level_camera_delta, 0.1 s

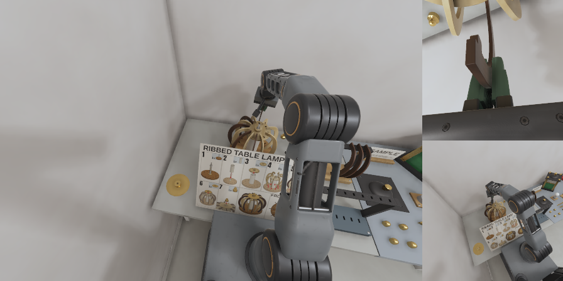R 250 504 601, 14 93 33, -92 0 39, 5. Base. Camera 737, 0 79 62, 100 0 0

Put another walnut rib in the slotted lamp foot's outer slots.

R498527497500491500496
